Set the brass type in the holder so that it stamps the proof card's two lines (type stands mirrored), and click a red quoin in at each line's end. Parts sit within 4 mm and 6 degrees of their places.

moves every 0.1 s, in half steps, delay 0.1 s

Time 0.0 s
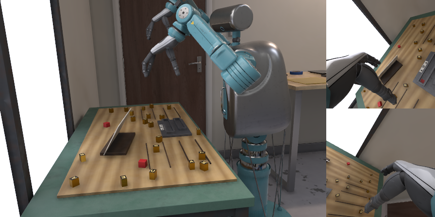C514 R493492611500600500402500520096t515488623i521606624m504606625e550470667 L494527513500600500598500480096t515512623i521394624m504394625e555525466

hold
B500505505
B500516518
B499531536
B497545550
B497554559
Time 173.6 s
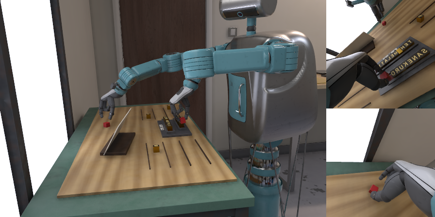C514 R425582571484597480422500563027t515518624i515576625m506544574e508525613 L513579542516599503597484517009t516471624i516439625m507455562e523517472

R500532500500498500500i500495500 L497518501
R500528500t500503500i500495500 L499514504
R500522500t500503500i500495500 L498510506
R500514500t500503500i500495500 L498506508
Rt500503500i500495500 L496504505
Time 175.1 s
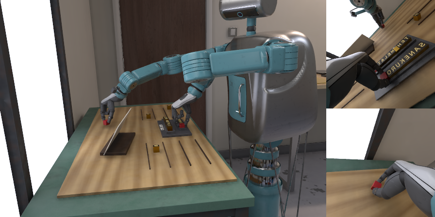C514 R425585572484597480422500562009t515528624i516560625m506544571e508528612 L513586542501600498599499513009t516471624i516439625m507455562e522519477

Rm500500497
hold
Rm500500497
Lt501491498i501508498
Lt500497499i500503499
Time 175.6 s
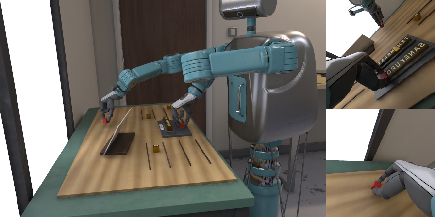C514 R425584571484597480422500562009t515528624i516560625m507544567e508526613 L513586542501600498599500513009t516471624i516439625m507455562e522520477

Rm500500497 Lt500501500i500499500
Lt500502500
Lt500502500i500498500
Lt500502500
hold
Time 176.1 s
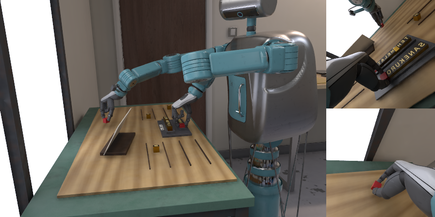C514 R425584571484597480422500562009t515528624i516560625m507544564e508526613 L513586542501600498599500513013t516474624i516437625m507455562e522520477

Lt500500501i500497500m500501504
Lt500499500m500502507
Li500497500m499501509
L500496500
L501486498502502501500t499500500m500499504
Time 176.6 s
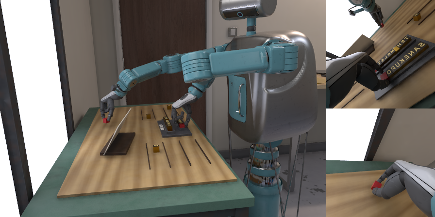C514 R425584571484597480422500562009t515528624i516560625m507544563e508526613 L513586542501600498599500513014t516473624i516433625m506457571e522519477

L503478499m500500502
R500498500 L508480501504504493500m500500502
L515486501504502487500
L517492499504502482500
L518498502502500482500
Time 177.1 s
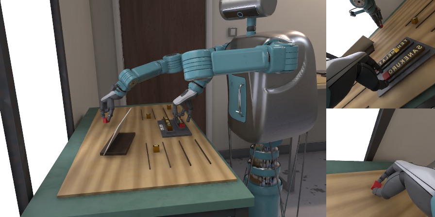C514 R425584571484597480422500562009t515528624i516560625m507544563e508526613 L515582542507600501599493511014t515474624i516432625m506457574e523518474

L512502502501500485500
L508506501501500492500
L503510499
L502514501
L500514500i499500500
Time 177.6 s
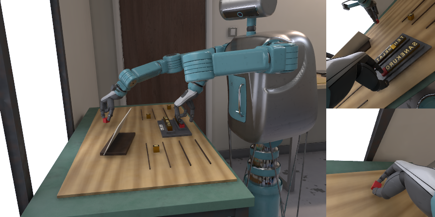C514 R425584571484597480422500562009t515528624i516560625m507544563e508526613 L518583542515599502598485511014t515474624i516433625m506457574e523519473

L502518501
L503522499i499497501
L504524499
L506524500i499494502
Li499493503
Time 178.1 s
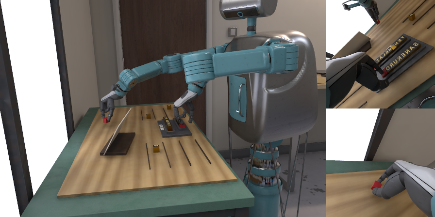C514 R425584571484597480422500562009t515528624i516560625m507544563e508526613 L517584542513599502599487511012t515474624i515437624m506457574e523520473

L506516500i499492503e499500504
L508508501i499490503
L506498500
L503492499i499491502
L492492499498500506500i500492501
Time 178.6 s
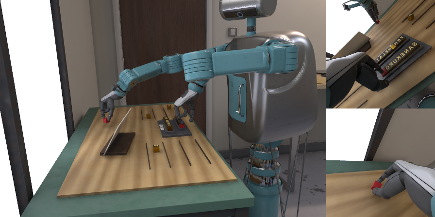C514 R425584571484597480422500562009t515528624i516560625m507544563e508526613 L518582542515599502598485511016t515474624i515429627m506457574e523518473

L484494499498500514500i500498500
L482502498498500518500i500504499
L482508498498500518500i500506499
L487514500499500515500
L494518500
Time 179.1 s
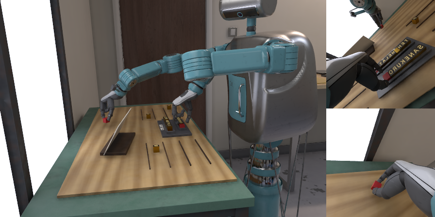C514 R425584571484597480422500562009t515528624i516560625m507544563e508526613 L514583542502600500599498511015t515474624i515431626m506457574e523518475

L498518499
L500514500
L500508500
hold
hold
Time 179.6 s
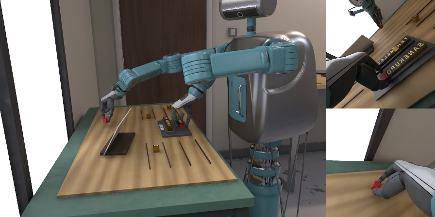C514 R425584571484597480422500562009t515528624i516560625m507544563e508526613 L513586542500600500599500511015t515474624i515432626m506457574e523520475

hold
Lt500496500i500507500
hold
Lt500496500i501508499
Lt500501500i501506500
Lt500496499i501507498
Lt501490497i502510496m500500497
Lt501486496i502513495
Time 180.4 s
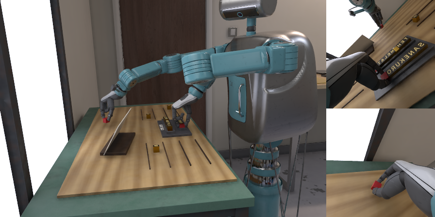C514 R425584571484597480422500562009t515528624i516560625m507544563e508526613 L513586542500600500599500511010t515472625i515438626m506457574e523520475

Lm500500497
Lt501488497m500500497
Lm500500497
Lm500500497
hold
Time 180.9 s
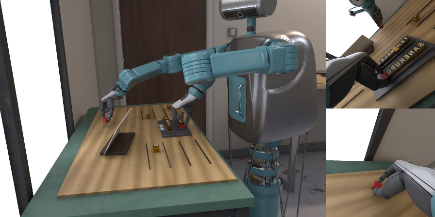C514 R425584571484597480422500562009t515528624i516560625m507544563e508526613 L513586542500600500599500511009t515471624i515438626m506456568e523520475

L500498500m500500497
L500496500
hold
L500496500m500500497
hold
Ri502489497m500501499
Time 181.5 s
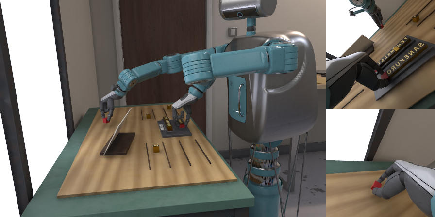C514 R425584571484597480422500562009t515528624i516560625m507544563e508526613 L513586542500600500599500511009t515471624i515439626m507456565e523520475

Lm500499499
hold
hold
L500500500
hold
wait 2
